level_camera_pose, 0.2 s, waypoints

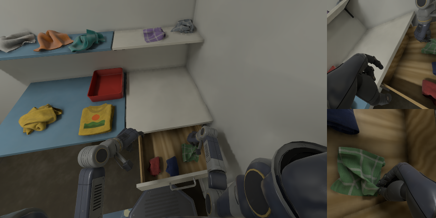R 212 817 327, 39 92 -5, -80 36 49, 0, tips 12 46 124, 21 53 126, 1 52 127, -12 47 121, -28 49 109. L -135 583 245, 9 98 15, -49 18 -85, 42, tips 12 -8 125, 21 -88 125, 6 -44 68, -10 -41 61, -21 -40 55. Base. Head -10 52. Camera 1426, 0 79 61, 100 1 0
R553704332539592495420536549000t500500500i500500500m500500500r500500500l500500500 L466646311509598515451518415042t500500500i500500500m500500500r500500500l500500500 B500500500 E500500

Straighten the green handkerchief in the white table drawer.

R553705333539592496419536547000t509538477i498475487m505485492
